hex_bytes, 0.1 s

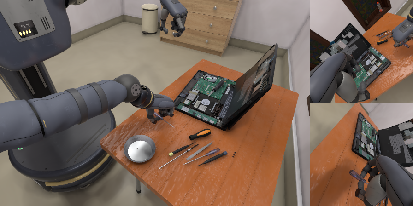R 39 460 411, 18 98 -11, 73 -6 68, 1, tips 17 35 106, 19 56 108, 6 45 63, -10 42 56, -22 42 51. L 69 249 653, 0 100 0, -72 0 69, 16, tips 17 -25 106, 17 -69 108, 6 -43 74, -10 -40 66, -21 -39 60. Camera 1003, 2 68 74, 100 -3 0

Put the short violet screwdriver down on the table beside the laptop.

80A8428027BF7F76B6FFF800800800800800800800800800800800800800800800800800800800800800D52800800800800800800800800800800800800800800800
